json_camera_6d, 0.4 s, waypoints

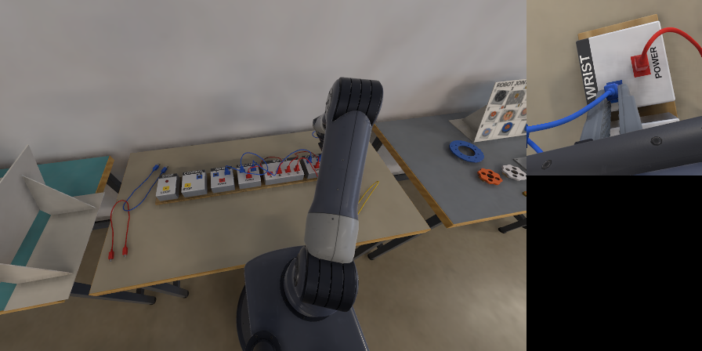R 328 -100 915, 44 43 79, 25 79 -56, 12. Base. Head -10 54. Camera 770, 0 -59 -81
{"arm": {"position": [0.328, -0.100, 0.915], "rotation": [0.862, -0.448, -0.239, 0.252, 0.786, -0.564], "gripper": 0.012}, "base": [0.000, 0.000, 0.000], "head": [-0.176, 0.943]}

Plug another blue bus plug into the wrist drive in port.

{"arm": {"position": [0.329, -0.098, 0.918], "rotation": [0.862, -0.448, -0.237, 0.253, 0.786, -0.564], "gripper": 0.000}, "base": [0.000, 0.000, 0.000], "head": [-0.174, 0.943]}
